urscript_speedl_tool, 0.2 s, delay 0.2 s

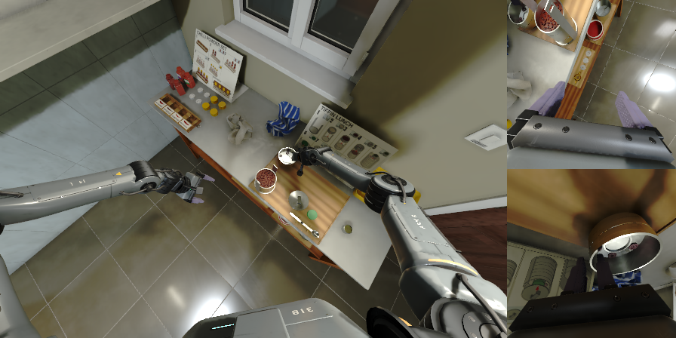R 256 891 444, 0 88 47, -100 0 1, 22. L -212 724 196, 39 91 10, -45 28 -85, 94. Base. Camera 952, 0 93 38, 100 0 0

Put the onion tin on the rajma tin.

speedl(in_tool([0.000, 0.000, 0.000, 0.00, 0.00, 0.00]), a=5) # right
rq_move(255) # right
speedl(in_tool([0.000, 0.000, 0.000, 0.00, 0.00, 0.00]), a=5) # left
rq_move(0) # left
set_base([0.000, 0.000, 0.00])
